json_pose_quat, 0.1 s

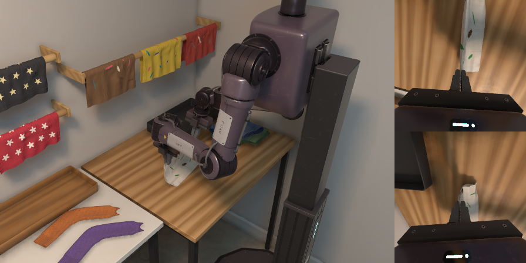R 441 -84 900, 14 15 -98, -99 -5 -14, 2. L 431 117 900, 14 -12 -98, -99 -5 -14, 2. Base. Camera -330 1049 1822, 47 -70 -54, -82 -57 3
{"right": {"position": [0.441, -0.084, 0.900], "rotation": [0.101, -0.724, 0.682, 0.001], "gripper": 0.002}, "left": {"position": [0.431, 0.117, 0.900], "rotation": [0.006, -0.717, 0.690, -0.094], "gripper": 0.002}, "base": [0.000, 0.000, 0.000]}

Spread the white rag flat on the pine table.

{"right": {"position": [0.455, -0.083, 0.889], "rotation": [0.093, -0.724, 0.683, 0.006], "gripper": 0.000}, "left": {"position": [0.445, 0.118, 0.889], "rotation": [0.000, -0.718, 0.690, -0.086], "gripper": 0.000}}
